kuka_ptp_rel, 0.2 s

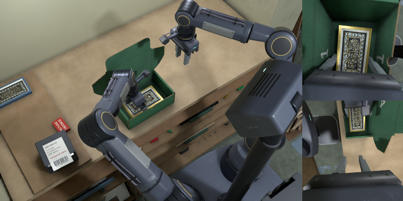R joints 5 27 41 76 -34 94 -57, 472 -138 233, 0 0 -100, 100 3 0, 38. L joints 5 46 30 89 -32 55 -50, 506 44 23, 0 -26 -97, -100 -3 1, 96. Torso joints 424. Base. Camera -183 433 1239, 46 -30 -83, -55 -83 -1

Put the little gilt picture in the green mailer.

L: PTP_REL {A1 0.06, A2 0.26, A3 -0.18, A4 0.10, A5 -0.15, A6 -0.38, A7 -0.03}
L: GRIP(90.9)
